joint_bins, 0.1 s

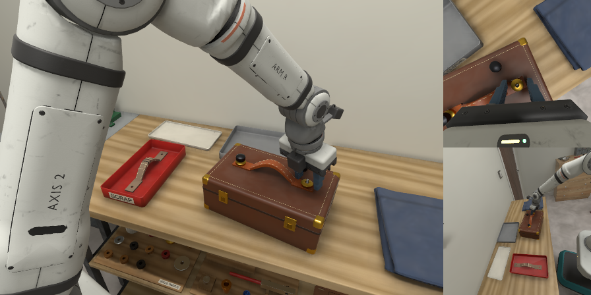R joints 19 20 110 2 32 -4, 579 -174 933, 30 -9 -95, -27 -96 0, 42. Torso joints 423. Camera 58 -292 1355, 68 48 -56, 56 -83 -1

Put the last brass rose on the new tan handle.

128 127 125 127 134 124 98 128
